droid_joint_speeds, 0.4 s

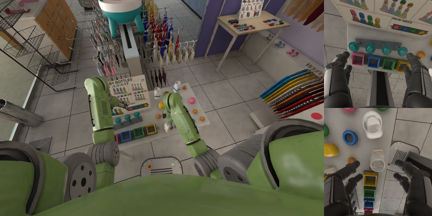R joints -21 -41 80 67 131 132 -46, 385 -82 155, 0 -1 -100, -95 -32 0, 81, tips 18 -49 147, 18 47 147, -18 47 147, -18 -47 147. L joints 10 -27 86 52 124 143 -135, 459 265 215, 0 0 -100, 36 -93 0, 126, tips 18 74 147, 18 -74 147, -18 -74 147, -18 74 147. Torso joints 755. Base. Camera 99 -5 845, 50 -4 -87, -8 -100 0

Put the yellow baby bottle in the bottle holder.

[-0.01, 0.03, -0.04, -0.02, 0.04, -0.05, -0.04, 0.35, 0.000, 0.000, 0.000, 0.000, 0.000, 0.000, 0.000, 0.000, 0.000, 0.000, 0.000, 0.000, 0.00, 0.00, 0.00, 0.00, 0.00, 0.00, 0.00, 0.00, 0.000, 0.000, 0.000, 0.000, 0.000, 0.000, 0.000, 0.000, 0.000, 0.000, 0.000, 0.000, 0.000, 0.000, 0.000, 0.000]
